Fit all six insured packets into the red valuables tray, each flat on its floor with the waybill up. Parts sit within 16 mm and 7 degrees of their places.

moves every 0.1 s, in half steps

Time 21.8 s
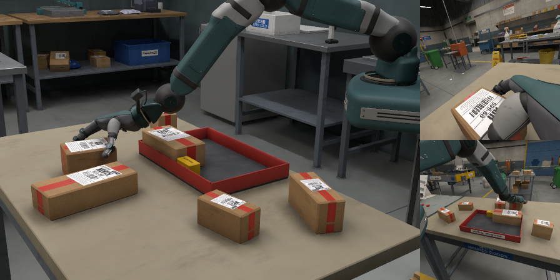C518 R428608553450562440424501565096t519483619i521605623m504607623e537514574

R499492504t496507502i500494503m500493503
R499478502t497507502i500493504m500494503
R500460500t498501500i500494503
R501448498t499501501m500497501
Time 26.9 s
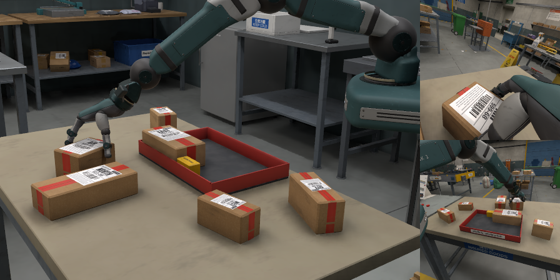C518 R426608552482590460408499539096t516487622i521604625m504598625e537514573

R498496499472524513500t500506502i501500500m500498500
R498498499474522514500t500507502i500498501m500495500
R498498499477518511500t501505501i500499500m500496500
R498498499485512507500t501503501m500497500
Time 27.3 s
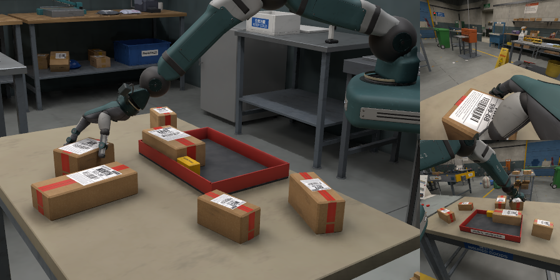C518 R426607551467579448416500554091t515492624i521601626m504596625e537513573

Rt501501500
hold
Rt500501500i500501500
hold
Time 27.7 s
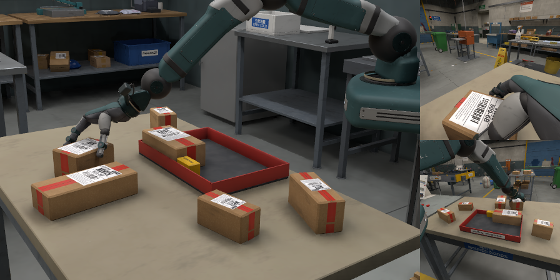C518 R425607551465577447417500555092t516492624i521602625m504595625e537513573

R502500501499500502500t500506502i500497501m500496500
R503500499497502501500t500514503i500491502m500493500
R501500496497502501500t500515503i500491502
Rt500515503i500492502m500491500
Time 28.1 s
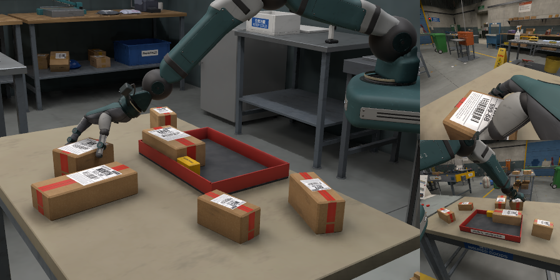C518 R426606550463576446417500556087t516494625i521597627m504595625e537513573

Rt500515503m500490500
Ri500492502
Rt500517503i499491502
Rt500519503i499490502
R500500500
R500498500t500521503i499489502m501489499
R500486500t500521503i499487502m501488499
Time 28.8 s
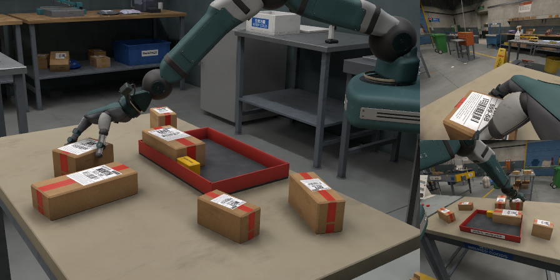C518 R426606550463576446417500556087t516495625i521598627m504595626e537512573

R500466500
R499438502t501522503
R503416503
R522410515500502500500
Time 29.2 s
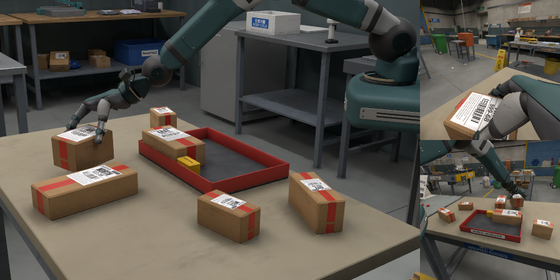C518 R426595551463576446417500556086t516495625i521596627m504595625e541505573

R550422533500504500500
R575446551498508499500
R589472560498510499500
R594492564500510500500
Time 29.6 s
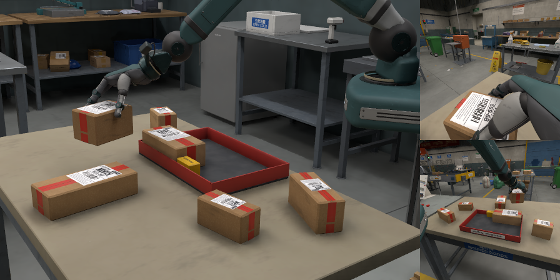C518 R439583560460575447420500560086t516495625i521596627m504595625e551488577

R596500565501510498500
R596502565499512497500
R596502565499512497500
R596502565500512500500
